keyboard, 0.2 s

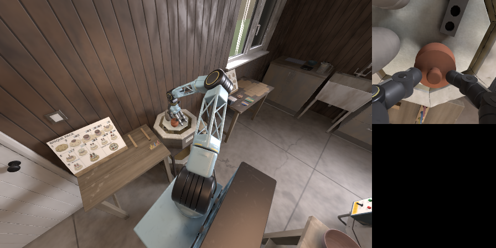R -116 838 889, -3 100 3, 82 4 -57, 35, tips 0 -30 176, 30 121 160, 0 28 178, -30 117 164. Base. Head -52 46. Camera 1032, 0 72 69, 100 0 0

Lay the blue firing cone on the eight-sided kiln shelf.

> r17 ring 0 2 -2
